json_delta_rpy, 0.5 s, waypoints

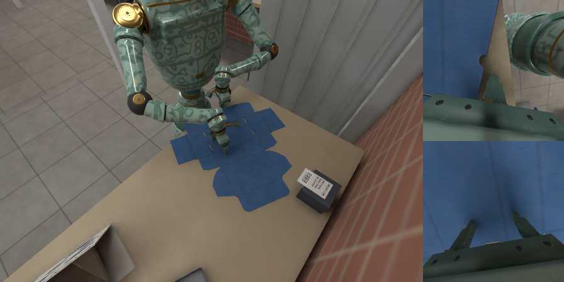R 456 -77 16, 3 17 -99, 99 -16 0, 79. L 239 66 12, -1 0 -100, -99 16 1, 0. Base. Camera 917 -412 836, -50 30 -81, 54 84 -2

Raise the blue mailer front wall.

{"right": {"position": {"x": 1.2, "y": -1.8, "z": -9.3}, "rotation": {"roll": 0.0, "pitch": 0.0, "yaw": -0.7}, "grip": 0.73}, "left": {"position": {"x": 13.1, "y": -1.5, "z": -1.3}, "rotation": {"roll": -0.1, "pitch": -0.1, "yaw": 0.1}}}
